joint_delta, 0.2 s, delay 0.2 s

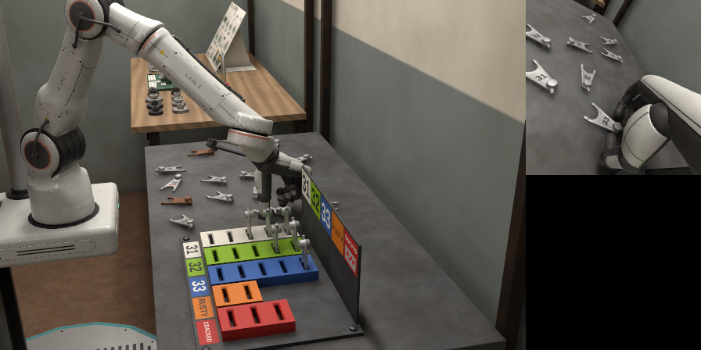R joints 31 21 109 -114 -61 87, 574 -143 6, 1 2 -100, 69 72 2, 22, tips 24 36 154, 24 97 156, 8 62 105, -14 57 93, -30 56 84. Torso joints 391. Base. Camera 290 -1461 665, 17 91 -38, 98 -20 -2

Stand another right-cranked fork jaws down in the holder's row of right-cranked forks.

R499507507508515477492t501505500i500493500m500500500r500500500l500500500 B500500500
